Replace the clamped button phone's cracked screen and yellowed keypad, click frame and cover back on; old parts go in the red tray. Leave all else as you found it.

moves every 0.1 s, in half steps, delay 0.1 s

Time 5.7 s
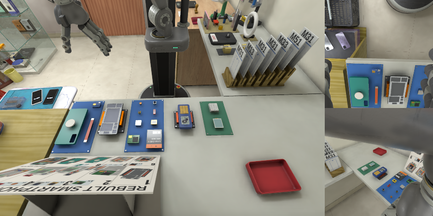C554 R409589399500600500600500499152t500408676i530590678m500590678r470590678e466503477

hold
Ri500503499r500503499
Ri500513494r500513494
Ri500520490r500520490
Ri500528482r500528482
Ri500522485r500522485
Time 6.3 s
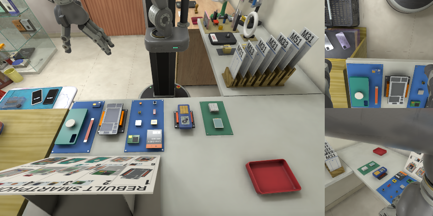C554 R409589399500600500600500499152t500408676i530605672m500590678r470605672e466503477

Ri500515489r500515489
Ri500508494r500508494
hold
hold
B504500504
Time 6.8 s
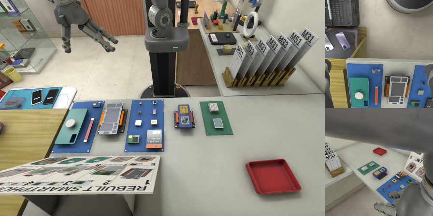C554 R409589399500600500600500499152t500407676i530624657m500590678r470624657e466503477

B514500513
B528501526
R503502493 B540501537
B550502545
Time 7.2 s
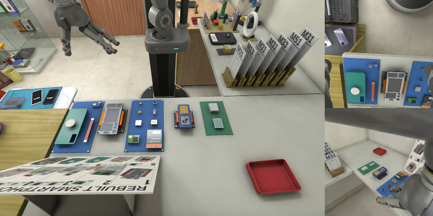C554 R413589390500600499600500503152t500407676i530625657m500590678r470625657e468503470

B556503552
B559503555
B558503552
B555502549
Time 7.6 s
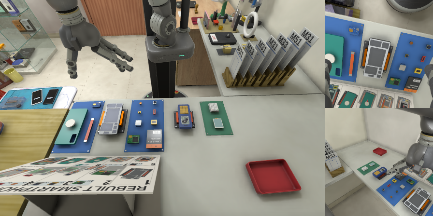C554 R435589355500600500598500519152t500407676i530625657m500590678r470625657e476503443

B547502543
B537501535
B525501523
B512501510
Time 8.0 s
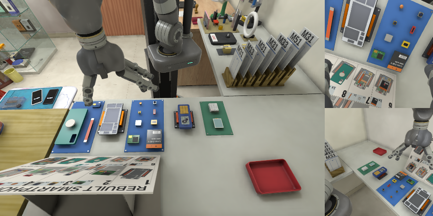C554 R458589327500600500595500532152t500407676i530625657m500590678r470625657e486503421

R497498503
R496498505
hold
hold
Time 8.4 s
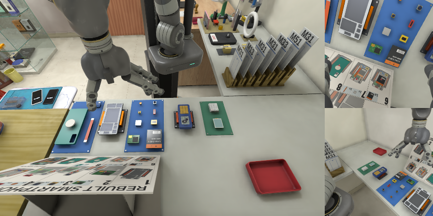C554 R460589325500600500594500533152t500407676i530625657m500590678r470625657e487503418

hold
hold
R506502502500504500500t500507500m500494500 B500500500
R514504508500508500500t500512500m500488500
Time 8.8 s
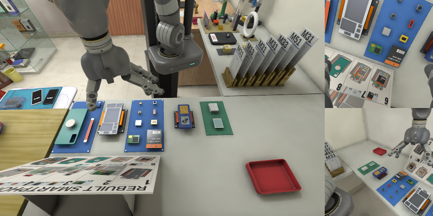C554 R460589324500600500594500533152t500407676i530625657m500590678r470625657e488503418

R524506514500514500500t500511500m500489500
R537508521500524500500t500510499m500490499
R550512526500536500500t500508499m500490499
R559514530500546500500t500507500m500489500
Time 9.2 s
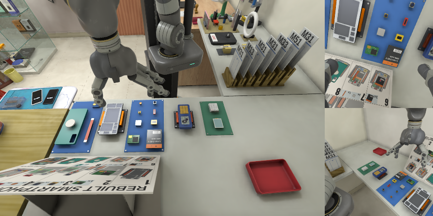C554 R466590327500600500598500522134t500420676i530625657m500577678r470625657e491502421

R562516533501554498500t500506500m500488500
R563516536501558498500t500507500m500495500
R563516536501562498500t500507500m500495500
R564516534499564497500t500508499m500496500
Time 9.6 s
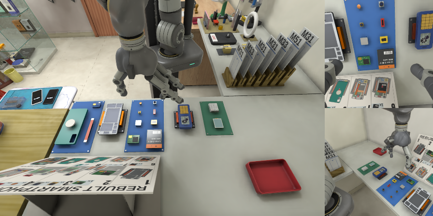C554 R479594335500600500598500481113t500428676i530625657m500564678r470625657e499500428

R564516534498566499500t500503500m500499500
R563516536500568500500t500504500i500498502m500487500r500498502
R563516536501568498500t500499500i500499500m500499500r500499500
R564516534501566498500t500503500
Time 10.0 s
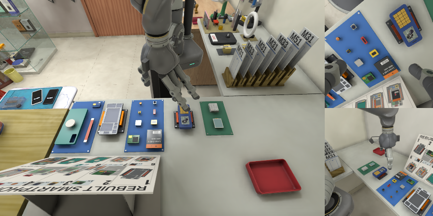C554 R493598343500600499576499435104t500433676i530625657m500561678r470625657e506499437

R562516533501564498500t500504500i500501499r500501499
R564516534499562497500i500505496m500502500r500505496e534504533
R562516533498556499500i500505496r500505496
R559516535500550500500t500501500
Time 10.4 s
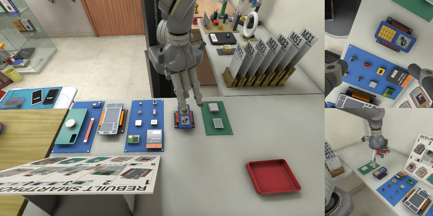C554 R508602350500600498535498406101t500436676i530622660m500560678r470622660e512500444

R551514529501538498500
R539510520501528498500
R526506515501518498500
R518504509501508498500
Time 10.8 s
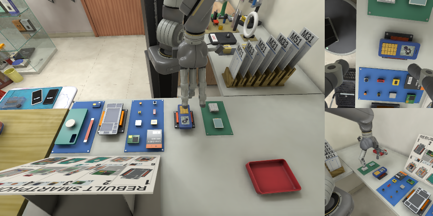C554 R519605357500600498504498400100t500437676i530624658m500560678r470624658e517501450

hold
R502500501500500500500
hold
hold
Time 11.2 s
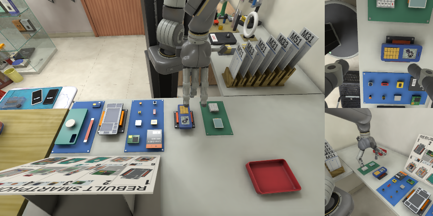C554 R522605358500600498500498400100t500437676i530623658m500560678r470623658e518501451

R496508488t500496500m500505500
R491520475t500487500m500513500
R486540454t500485500m500516500
R483556439500502500500t500486500
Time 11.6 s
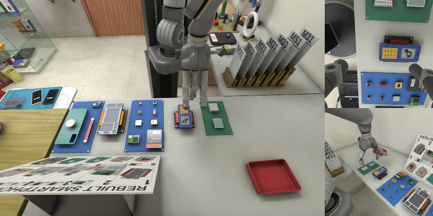C554 R521607355500600499500499400108t500434676i530623658m500565678r470623658e516500447

R481568439
R483570446
R491556464
R497536481t500500499
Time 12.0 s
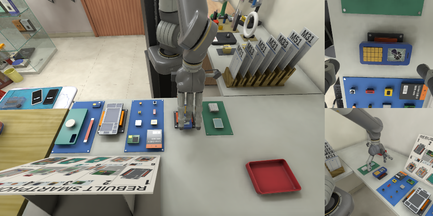C554 R517621343500600500499500400133t500421676i530623658m500577678r470623658e500500425

R499516493
hold
hold
R500516500498500499500t500499500m500501500
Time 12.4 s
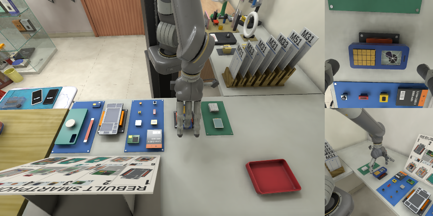C554 R516626340500600499500499400132t500421676i530623658m500577678r470623658e497502420

R503532499
R503542499498498499500
R501544498
R500536500e481510473
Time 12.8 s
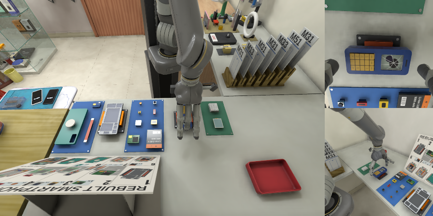C554 R517632340500600498500498400134t500420676i530623658m500577678r470623658e495503416

R500524500
R500512500
hold
hold
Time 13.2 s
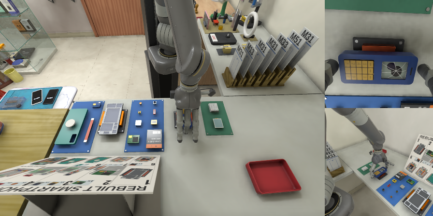C554 R517638340500600498500498400134t500420676i530623658m500578678r470623658e492504412

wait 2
Rt500505500m500496500
Rt500513500m500489500
Rm500489500
Rt500509500m500489500
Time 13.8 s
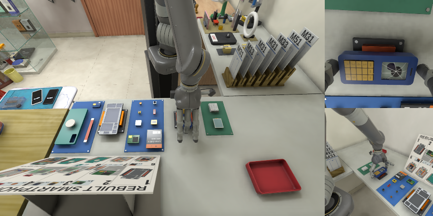C554 R517638340500600497500497400126t500424676i530623658m500574678r470623658e492504412

Rt500500501i500501499m500493501r500501499
Rt500513503i500498502m500474501r500498502
Rt500526503i500494505m500457498r500494505
Rt500531502i500491507m500453496r500491507
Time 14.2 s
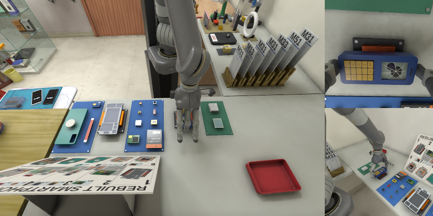C554 R517638339500600498500498400118t500426676i530623659m500568678r470623659e492504412

Rt500534500i500491507m500450494r500491507
Rt500534499i500493505r500493505
Ri500497502r500497502
hold
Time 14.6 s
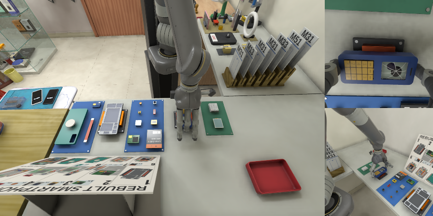C554 R517638340500600498500498400116t500428677i530609669m500567678r470609669e492504412

hold
R500498500
R500494500
R500490500
R500486500
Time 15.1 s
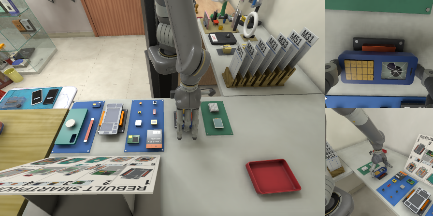C554 R517638340500600498500498400116t500428676i530606672m500567678r470606672e492504412

R500484500
R500488500
R500490500
R500488500
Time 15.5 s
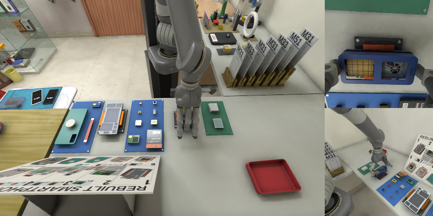C554 R517635340500600497500497400116t500428676i530606672m500567678r470606672e493503414

R500488500i500502499r500502499
R500490500
hold
R500498500
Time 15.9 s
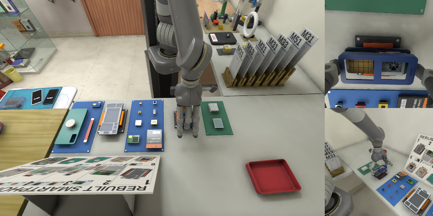C554 R517633339500600497500497400116t500428676i530607671m500567678r470607671e494503416

hold
hold
R504490501t500524501m500461498
R513480501t500508501m500487501
R538478502t500499500m500500501
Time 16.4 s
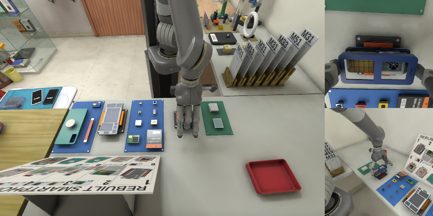C554 R517632340500600498500498400116t500428676i530608671m500567678r470608671e495503417

R566484503t500501500m500499500
R585492502t500501500m500499500
R596498502t500505500i500516487m500497500r500516487
R600500503i500514489m500496500r500514489
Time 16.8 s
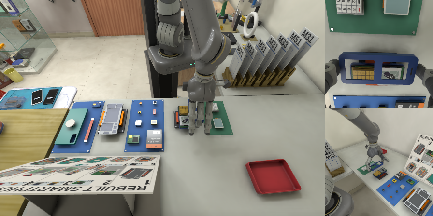C554 R530628340500600497500497400120t500427676i530608671m500570678r470608671e498502416

R600500503i500510492r500510492
R600500503i500498501r500498501e510516452
R598500503i500495504r500495504
R596500502i500495504r500495504
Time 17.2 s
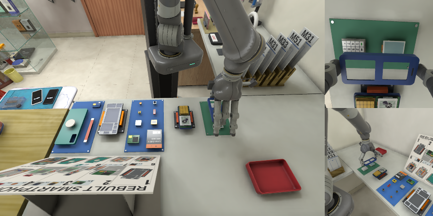C554 R553628341500600498500498400119t500428676i530619662m500571678r470619662e501505407

R598504503
R593520505
R581536502
R553550502i500498501m500495501r500498501
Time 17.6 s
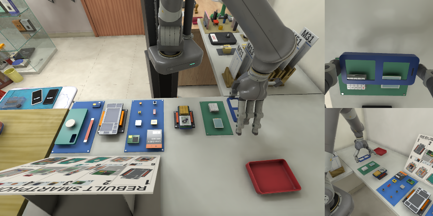C554 R574630341500600498500498400119t500428676i530614665m500571678r470614665e508510396

R523556501
R506544500
R500528500
R499520502e497508486
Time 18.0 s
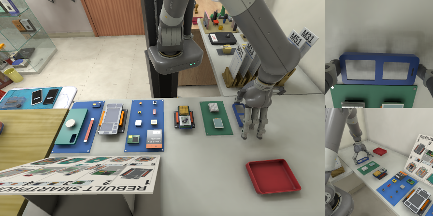C554 R582641342500600498500498400119t500428676i530612666m500571678r470612666e513516387

R499516502
R498512499
hold
hold
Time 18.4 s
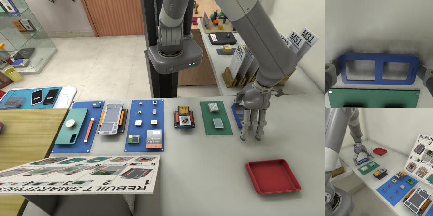C554 R582643342500600499500499400120t500428675i530612666m500571678r470612666e513517385

R499506502t500503501m500497501
R499502502t500501500m500499500
Rt500499500m500501500
R500500500t500497500m500502500
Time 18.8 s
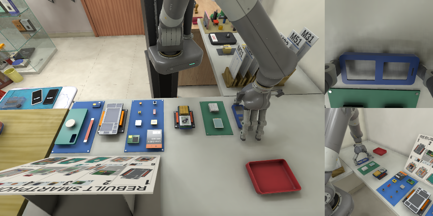C554 R582643342500600499500499400120t500428675i530612666m500572678r470612666e513517385

Rt500496500m500503500
R499500502t500495500m500504500
Rt500491500i500506496m500506500r500506496
Rt500490500i500509493r500509493
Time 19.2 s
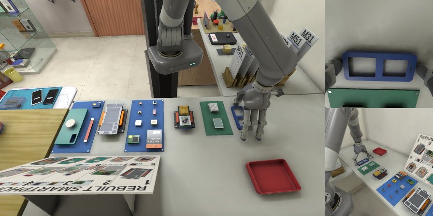C554 R582643342500600498500498400126t500425675i530612666m500575678r470612666e513517385

Ri500510493m500503500r500510493
R500498500t500495500i500507494r500507494
hold
Rt500499500i500502498r500502498
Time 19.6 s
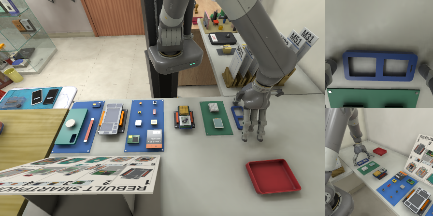C554 R582643342500600498500498400139t500416675i530622659m500579678r470622659e513517386

R498496499t500502501
R498490499t500503501i500501499r500501499
R500478500t500511501m500491500
R498464499t500513500m500488500
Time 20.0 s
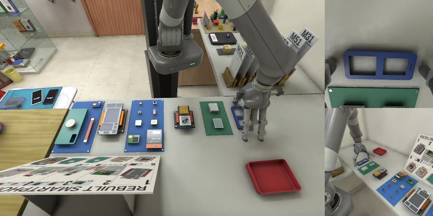C554 R582642342500600498500498400139t500417676i530624657m500579678r470624657e513516387

R490458498500496500500m500488500
R475458497500490500500t500507500m500488500
R467466496500482500500t500505500m500488500
R463478496502476501500t500505500m500488500
